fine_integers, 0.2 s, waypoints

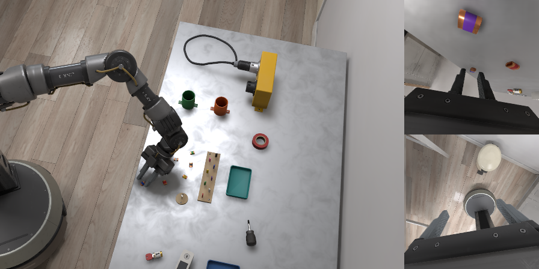R 456 36 275, 0 0 -100, 0 -100 0, 110. L 366 609 21, 26 -67 -69, 93 37 0, 28. Camera 1026 443 1559, -43 25 -87, 40 92 6
45560,3600,27501,31405,-3,2,11000,36625,60862,2133,13569,19966,-5793,2814

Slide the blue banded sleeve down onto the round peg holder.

45567,3594,27491,31409,-4,-2,11000,36711,60832,1701,13555,19978,-5755,2814
